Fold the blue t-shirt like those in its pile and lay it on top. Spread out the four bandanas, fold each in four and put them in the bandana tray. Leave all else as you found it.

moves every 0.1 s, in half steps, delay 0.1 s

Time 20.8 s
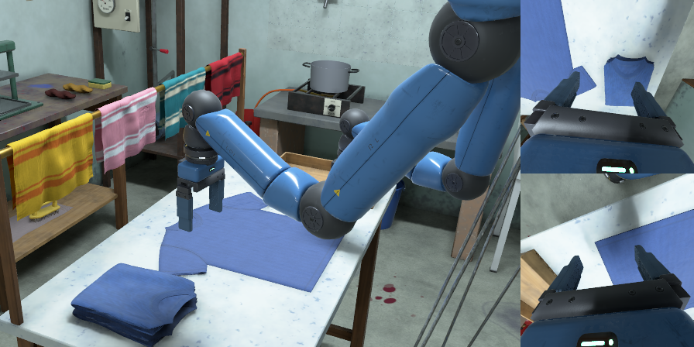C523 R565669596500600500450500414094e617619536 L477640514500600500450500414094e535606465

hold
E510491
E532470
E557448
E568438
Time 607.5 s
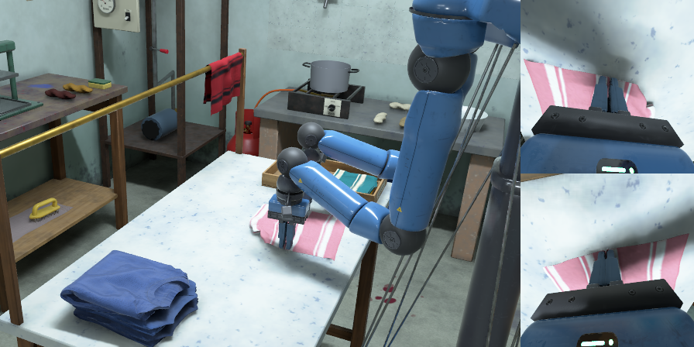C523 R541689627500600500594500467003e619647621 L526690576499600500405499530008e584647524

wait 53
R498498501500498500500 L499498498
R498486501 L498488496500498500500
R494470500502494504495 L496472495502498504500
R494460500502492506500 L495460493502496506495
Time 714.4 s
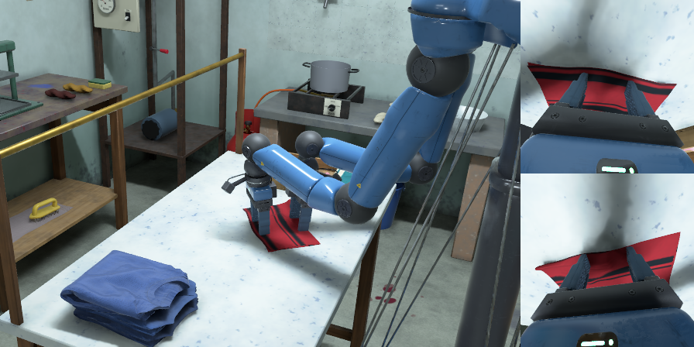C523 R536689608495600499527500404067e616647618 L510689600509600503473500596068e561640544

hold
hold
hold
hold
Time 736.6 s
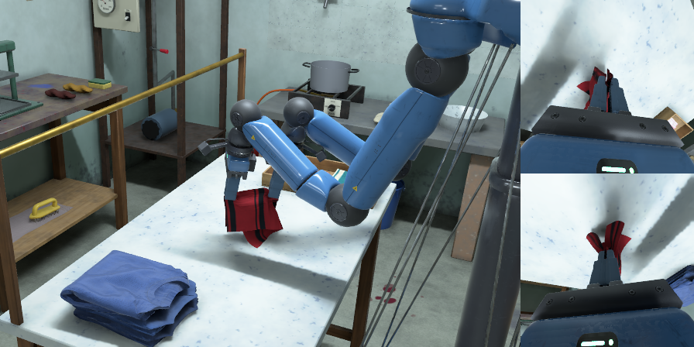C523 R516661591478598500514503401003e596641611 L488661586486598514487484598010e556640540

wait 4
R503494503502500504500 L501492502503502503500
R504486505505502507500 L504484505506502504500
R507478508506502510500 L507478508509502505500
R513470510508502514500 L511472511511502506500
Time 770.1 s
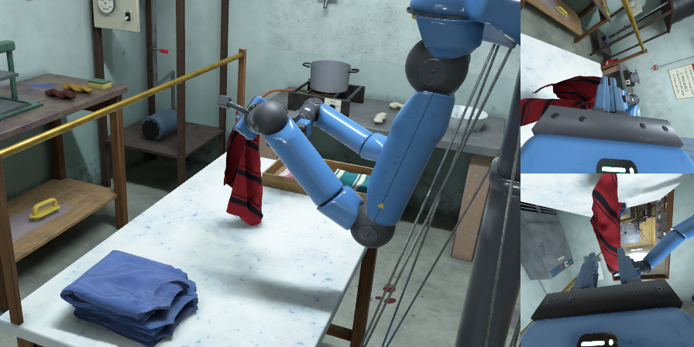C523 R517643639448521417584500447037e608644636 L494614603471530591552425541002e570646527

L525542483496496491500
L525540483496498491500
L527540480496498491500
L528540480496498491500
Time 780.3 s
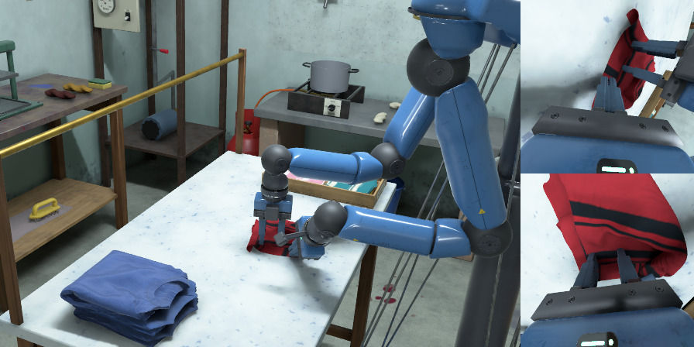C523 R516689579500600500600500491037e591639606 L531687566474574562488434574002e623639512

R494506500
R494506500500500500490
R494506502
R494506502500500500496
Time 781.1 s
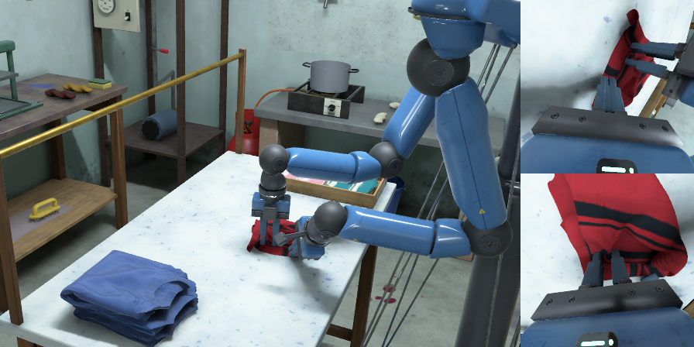C523 R515689579500600500600500491020e589638606 L531687566474574562488433574002e623639512

R494506502
R494506500
hold
hold
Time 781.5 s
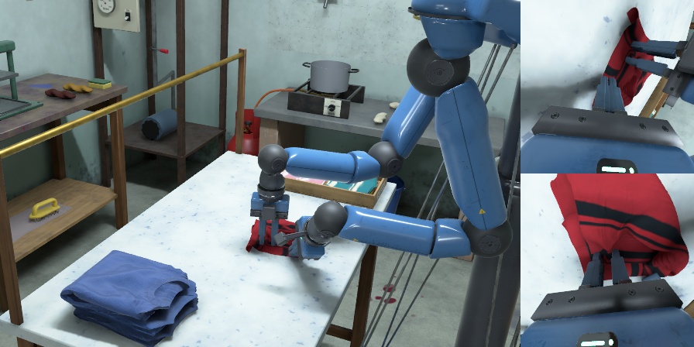C523 R514689580500600500600500491019e589638606 L531687566474574562488433574002e623639512

hold
hold
hold
R498506501500502500497
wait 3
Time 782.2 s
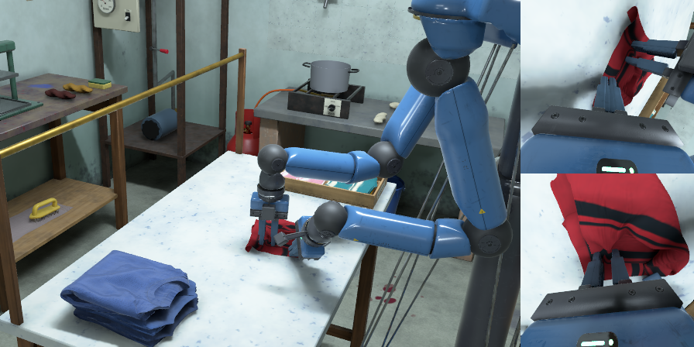C523 R514689580499600500600501490017e589638606 L531687566474574562488434574002e623639512

hold
hold
R496506502502500499496
hold
R496506502499500498497
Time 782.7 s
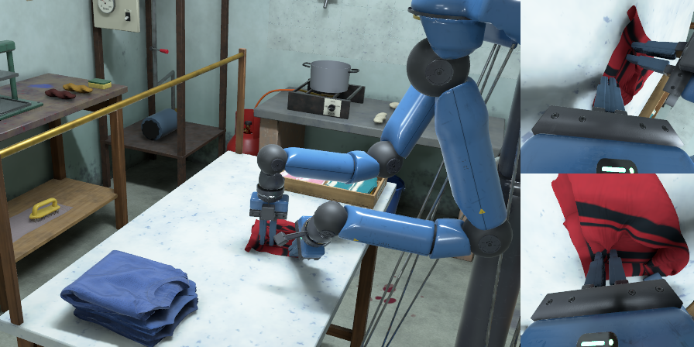C523 R513689580500600501600500490013e589638606 L531687566474574562488434574002e623639512

R494506502
R494506502500500500497
hold
R496506500500500500497
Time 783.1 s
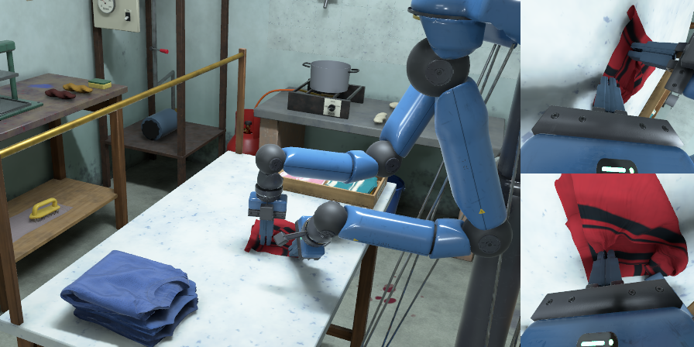C523 R513689580500600500600500490005e588637606 L531687566474574562488434574002e623639512

hold
R496506502
R494506502
R494506500
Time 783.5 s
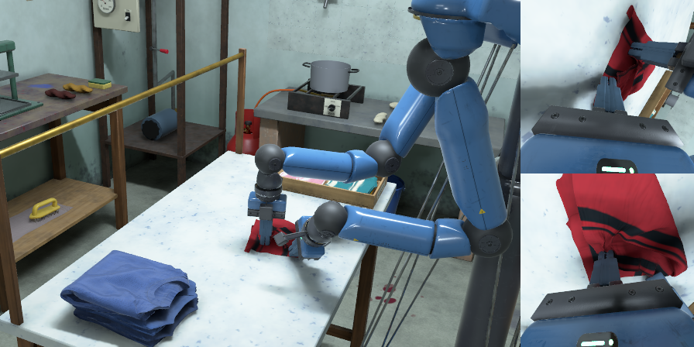C523 R512689580500600500600500490002e587637606 L531687566474574562488434574002e623639512

hold
R496506500
hold
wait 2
R496506502500502500500 L502510499495496498500
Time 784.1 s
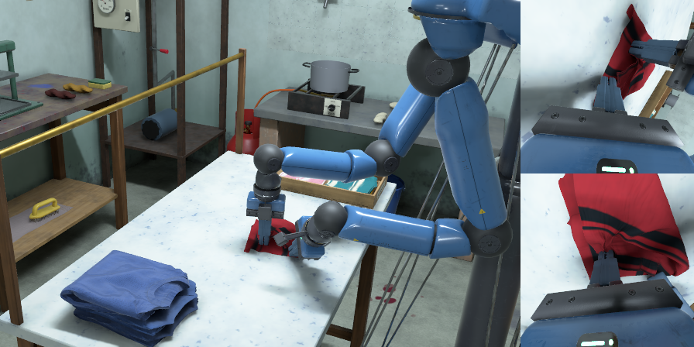C523 R512689580500600500600500490002e587637606 L531687566474574562488434574002e623639512

R494504502500504500500 L502508499490492497500
R494500502500508500500 L502506499487488495500
R493494505500510500500 L503500501484484492500
R492488507500512500500 L503494503481482491500
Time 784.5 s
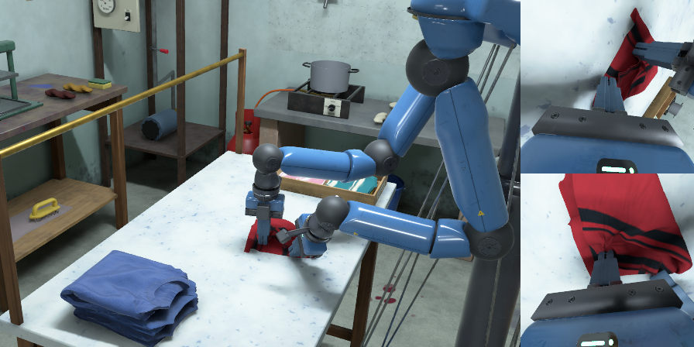C523 R511689580500600500599500486002e586637606 L531687566472579555481439577002e623639508

R493482509498514501500 L502486504481480491500
R494478511498514501500 L503482503485480489500
R493476514498514501500 L502478504487480490500
R493474514497514499500 L502476506489482489500
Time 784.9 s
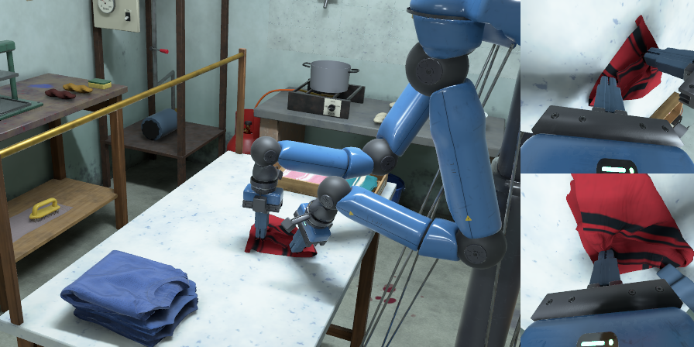C523 R509685583499600499597500476002e585636607 L531684566471587540465452580002e617640502

R493474514497514499500 L502476506493482488500
R492472516496514502500 L503476507497484488500
R495470519496516502500 L502472510501486487500
R496466523493516505500 L502466514505488485500
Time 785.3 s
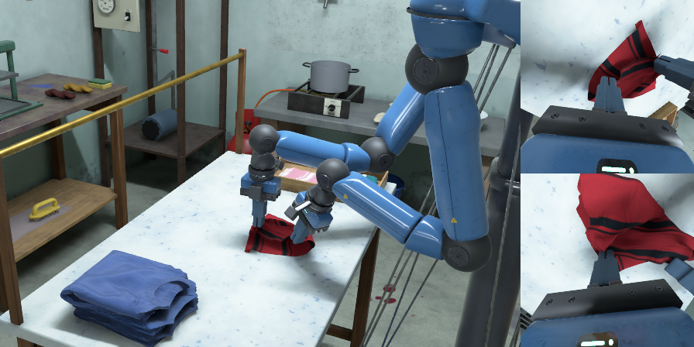C523 R507679586499600496594500465002e584636608 L532679568474591532451459577002e611642502

R494460528490516508500 L502462521507488484500
R496456536486516512500 L503456529508486484500
R497452540485516515500 L501450534512486482500
R499448544483516518500 L501448539514488481500
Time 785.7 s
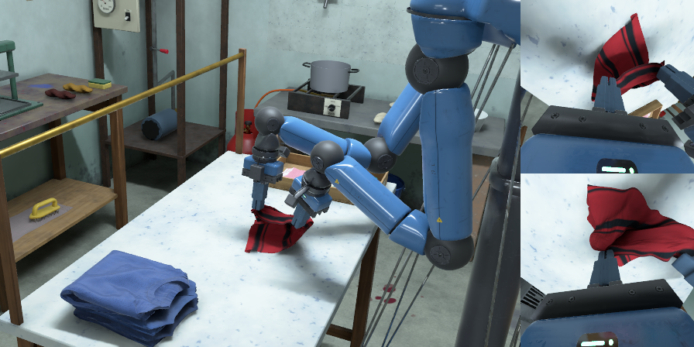C523 R506669593490599488589504454002e586637612 L532669573482592536438461568002e604645507

R499448546482516518500 L501446540515490483500
R502450547482514518500 L502448542515490483500
R502448547483514518500 L502448542515490483500
R503450544485512515500 L504450542515492483500
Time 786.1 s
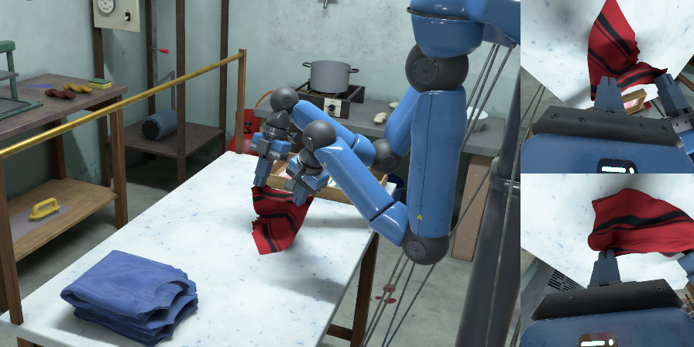C523 R507657603474594477582508443002e592640618 L532657582490589544428463558002e594647514

R505454543486512514500 L505454539513492484500
R507456543488510513500 L507456538514494486500
R507456543487510512500 L508454540514494486500
R507456545487510512500 L509454542514494486500
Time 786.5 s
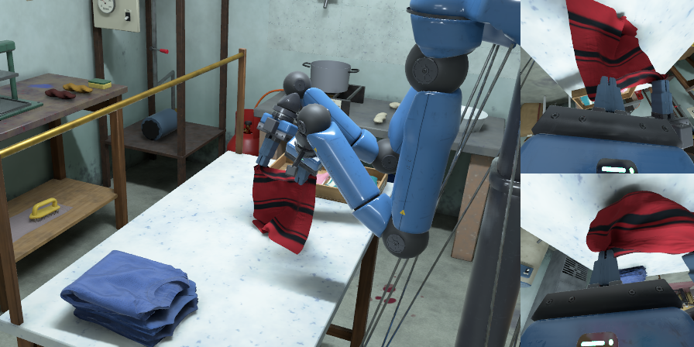C523 R508645615461587469574511434002e595642624 L534646592499584554420467549002e583647523

R508456546488510513500 L509456544514494486500
R508458546488510513500 L509458544514496486500
R510458546487510512500 L511458543513496488500
R513458547489508511500 L512458545513496488500
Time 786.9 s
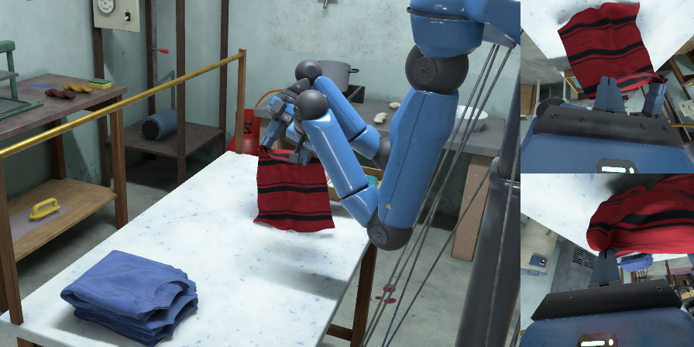C523 R510637624451580465569511428002e597642627 L536637601504579561415470544002e578647527

R513460547491508510500 L515458546513496488500
R515460546491508510500 L514458544511496491500
R516460545491508510500 L514460544512494493500
R517462547492508512500 L516462545511496491500
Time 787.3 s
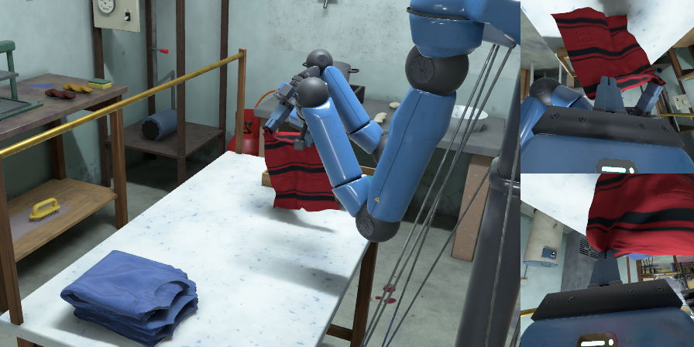C523 R513627635442572463563511423002e598642633 L539627612508572569411474537002e572645535

R517464547493508509500 L518464544510496492500
R517468543494506507500 L515466541508496494500
R515472537496504506500 L514472535507498497500
R511480528498504505500 L511478528506498498500
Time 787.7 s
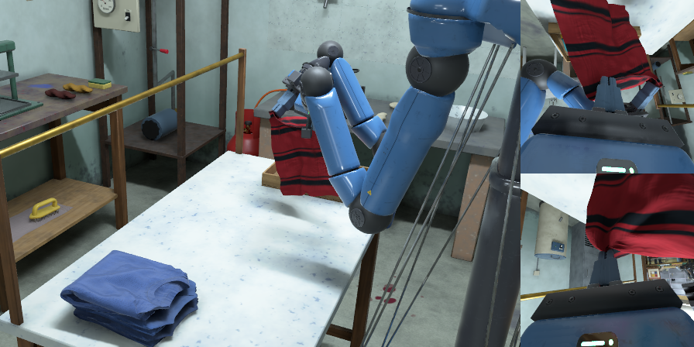C523 R517620644436567462559511420002e599641637 L542620621509567573409476534002e569644539

R508486519497504503500 L508486519504498498500
R504492509 L504492509
L501496502502500499500
hold
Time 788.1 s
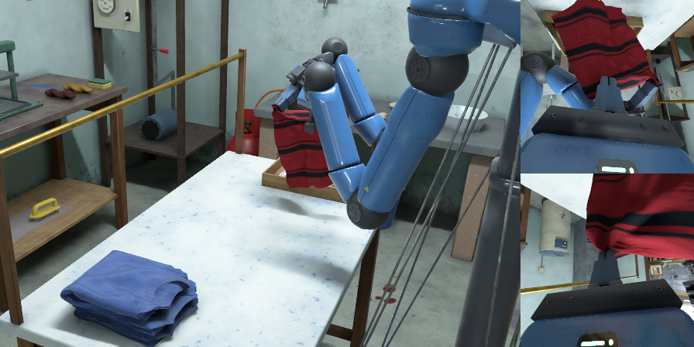C523 R518618648434565462557511419002e599641640 L544617624509566575409476533002e568643543

hold
hold
hold
hold
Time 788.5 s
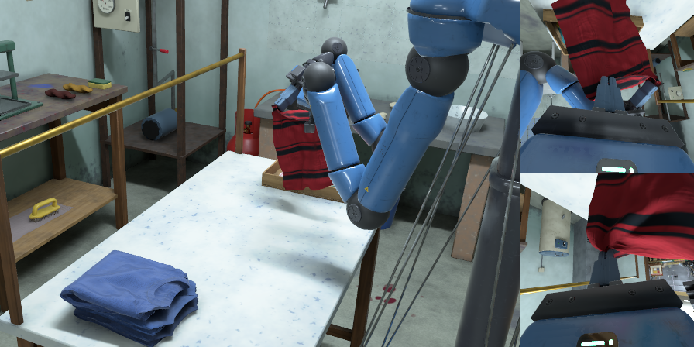C523 R518618648434565463557511419002e599641640 L544617624509565575409476533002e568643542

hold
hold
hold
hold
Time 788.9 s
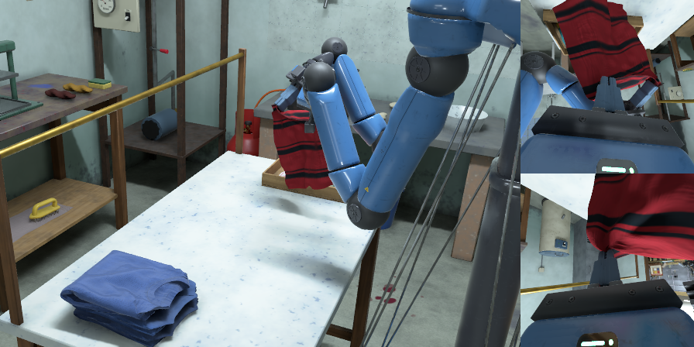C523 R518618648434565463557511419002e599641640 L544617624509565575409476533002e568643542

hold
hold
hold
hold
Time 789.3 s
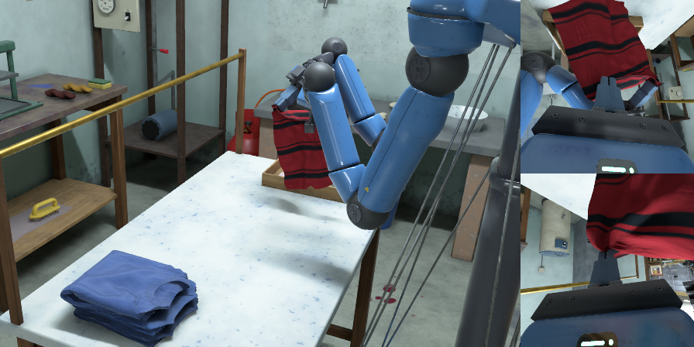C523 R518618648434565463557511419002e599641640 L544617624509565575409476533002e568643542

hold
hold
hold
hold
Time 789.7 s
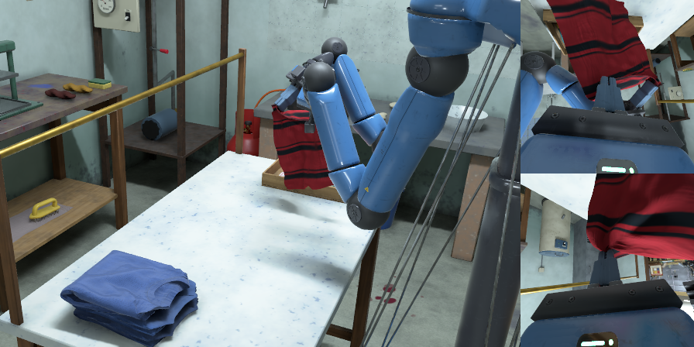C523 R518618648434565463557511419002e599641640 L544617624509565575409476533002e568643542

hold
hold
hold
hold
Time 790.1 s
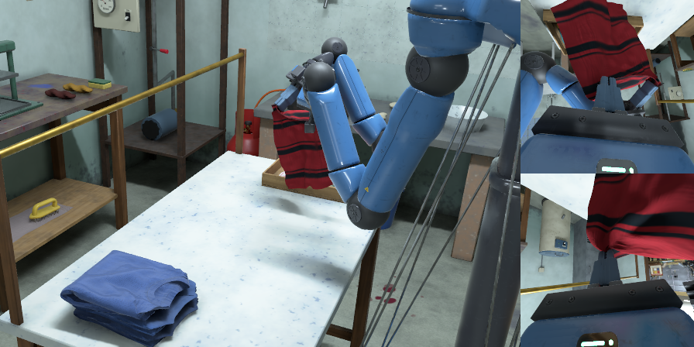C523 R518618648434565463557511419002e599641640 L544617624509565575409476533002e568643542

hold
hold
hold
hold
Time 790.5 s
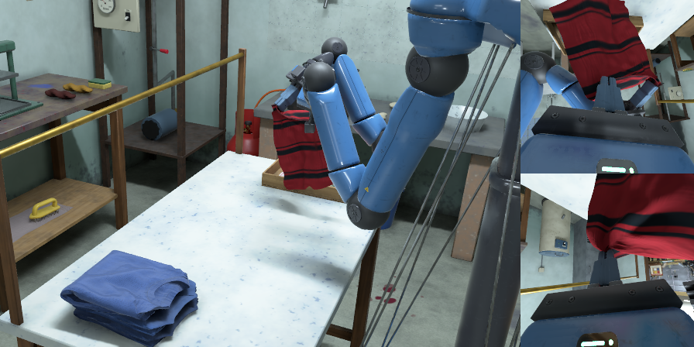C523 R518618648434565463557511419002e599641640 L544617624509565575409476533002e568643542

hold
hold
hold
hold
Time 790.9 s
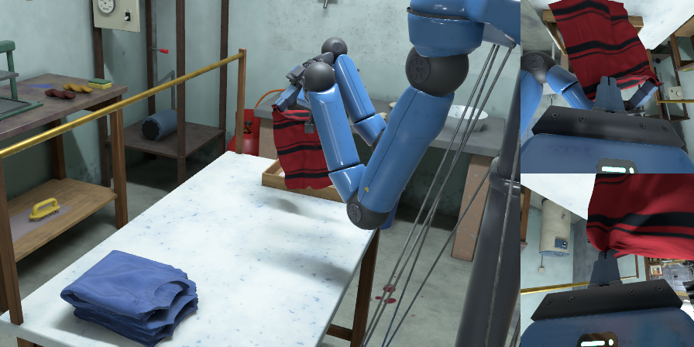C523 R518618648434565463557511419002e599641640 L544617624509565575409476533002e568643542

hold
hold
R496506495500498500500 L498506494
R490514491501496497500 L493514488497502499500
R485522485500496496500 L486522482496504500500
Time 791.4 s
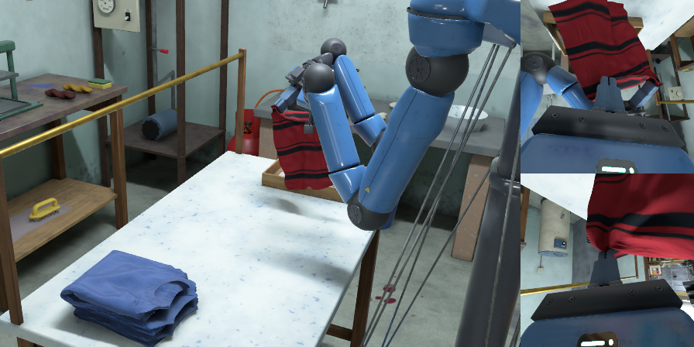C523 R518619647434565462558511419002e599641640 L543619623510565575409476533002e569643542

R479528481501494493500 L480530478494504502500
R475536476504494490500 L479536474491504504500
R473540472506494489500 L475540471487506505500
R475542471508496488500 L474544469484506509500
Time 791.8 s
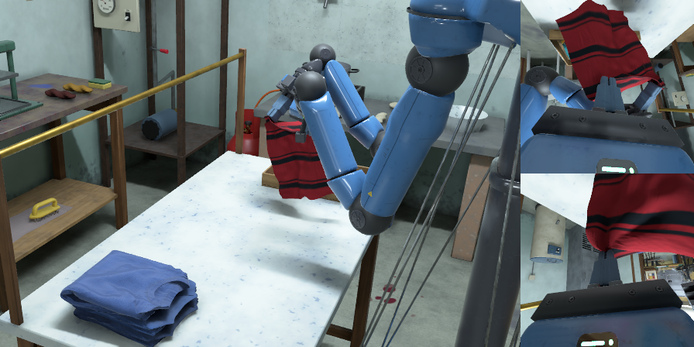C523 R513626642441570460562509422002e597641638 L539626618511570571410476538002e569644538

R475542471509496485500 L474544469483504511500
R475542471511496485500 L475542471484502513500
R475542471511496485500 L473544472483504511500
R475542471509496485500 L473544472482504509500
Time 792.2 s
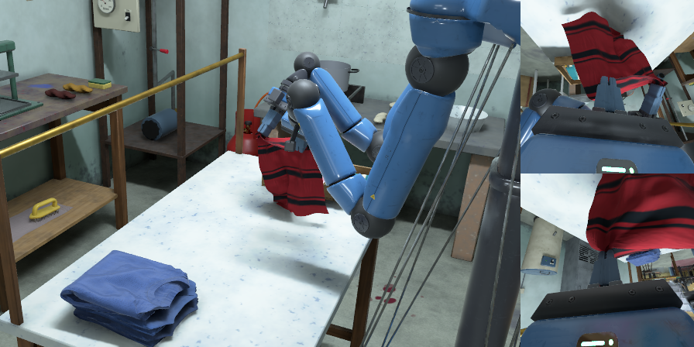C523 R506637635452580465566507426002e593640633 L532637611507580560414474545002e570645535

R473544472509496485500 L473542472482504509500
R473542472508494484500 L475542471482504509500
R475542471508494484500 L475542471484504509500
R476542473509496485500 L475544471484504509500
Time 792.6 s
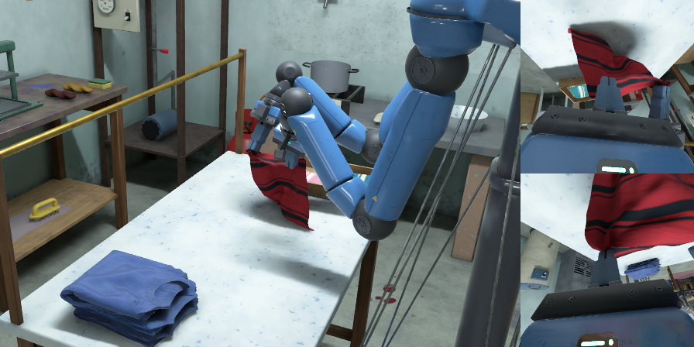C523 R501646629462587468570504429002e589638631 L527645605503587550417474550002e571645534

R475542471509496485500 L475544471484506509500
R475542471509496485500 L473544472483506507500
R475542471508496488500 L473542472483504507500
R475542471506498489500 L473542470484504509500
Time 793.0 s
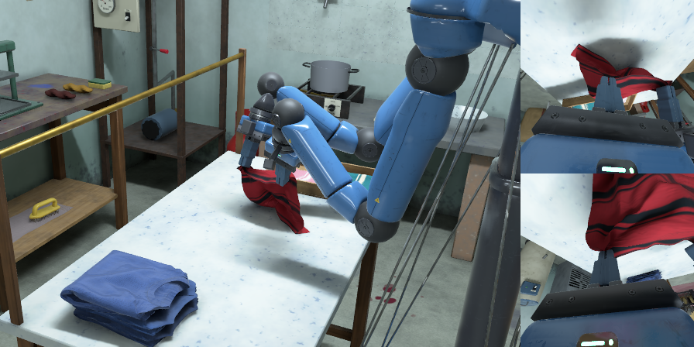C523 R495655623474593473572501431002e583635628 L521656599500592539421476557002e572645533

R475542471506498489500 L474542469486504508500
R475542471507498491500 L475542471485504506500
R475542471507498491500 L475542471485504506500
R473542472508498493500 L475542471485504506500
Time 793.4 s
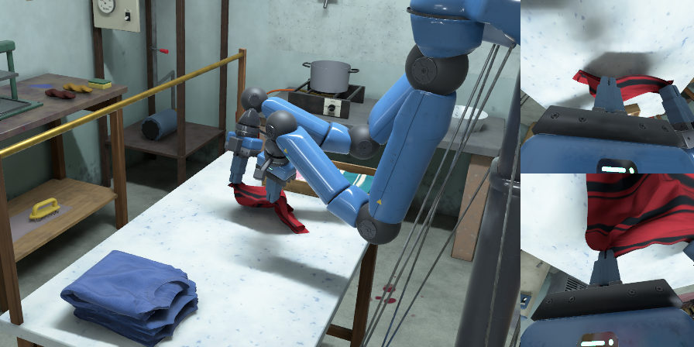C523 R489665617482596478573498432002e577632624 L515665592496596528424479562002e572646531

R473540470506498493500 L473542470487502505500
R473538470502498495500 L473540470489502505500
R473538470501500497500 L473540470489502505500
R472538468501500497500 L472538468491500504500
